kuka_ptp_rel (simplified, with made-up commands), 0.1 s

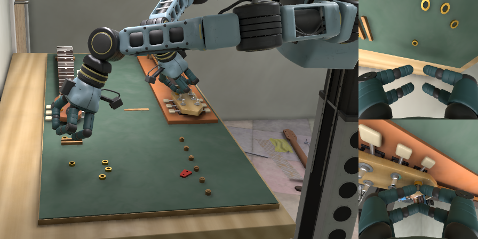R joints 88 5 -106 74 -70 101 -57, 387 -35 61, -43 -30 -85, 57 -82 0, 4, tips 19 -10 109, 19 10 109, -19 5 107, -19 -5 107. L joints 94 37 -111 57 -97 56 137, 693 353 90, 42 16 -89, -37 93 -1, 15, tips 19 15 110, 19 -16 110, -19 -15 109, -19 15 109. Torso joints 718. Base. Camera 580 1346 574, -12 -91 -40, -99 10 7

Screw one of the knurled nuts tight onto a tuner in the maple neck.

R: PTP_REL {A1 -0.18, A2 3.48, A3 0.46, A4 2.37, A5 2.26, A6 -4.47, A7 9.33}
R: GRIP(0.0)
